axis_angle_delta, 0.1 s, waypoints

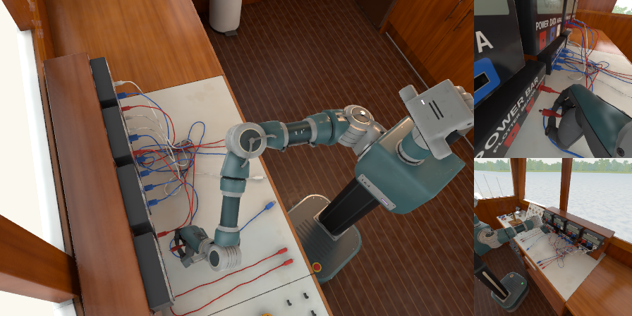R 656 -258 873, 48 -17 -86, -32 -95 0, 2, tips 18 34 106, 18 57 108, 7 45 62, -10 43 56, -22 42 51. Base. Camera 740 -7 1985, -35 -30 -89, -77 64 8

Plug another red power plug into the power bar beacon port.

position: 1.5 -0.4 0.5; rotation: -0.16 -0.33 -0.93 5.2; gripper: 0.0; thumb: 0.0 0.5 -0.3; index: 0.1 -0.5 -0.2; middle: 0.0 0.0 0.0; ring: 0.0 -0.1 0.0; little: 0.1 -0.1 0.1
base: 0.0 0.0 0.0
